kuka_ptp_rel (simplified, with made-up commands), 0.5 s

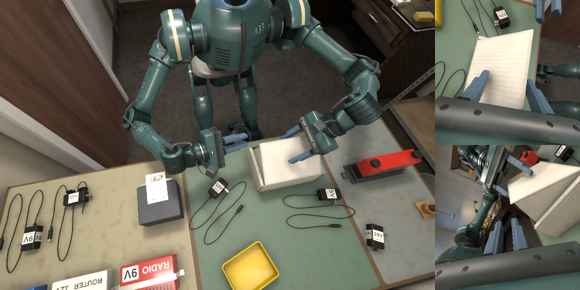R joints 47 39 -31 95 -51 73 -8, 458 -86 153, -13 98 -13, 64 -1 -77, 16. L joints 82 30 -61 85 -77 87 -38, 509 49 131, -2 -57 -82, -100 5 -1, 67. Torso joints 255. Base. Camera 706 -229 679, -43 11 -90, 24 97 1

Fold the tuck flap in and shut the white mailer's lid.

L: PTP_REL {A1 -2.29, A2 3.51, A3 -0.13, A4 8.05, A5 -4.78, A6 -5.40, A7 0.37}
L: GRIP(64.7)
